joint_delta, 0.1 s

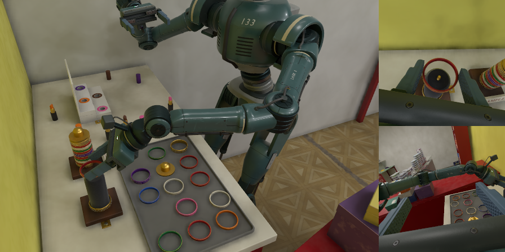R joints 43 47 -15 122 -62 56 -23, 398 -97 382, 15 99 -7, 99 -15 -8, 110. L joints 76 31 -73 63 -104 39 -1, 735 155 161, 70 -41 -58, -50 -86 0, 59. Torso joints 417. Base. Camera 890 762 703, -49 -65 -59, -80 60 0

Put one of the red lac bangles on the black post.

L492498499496500492495497
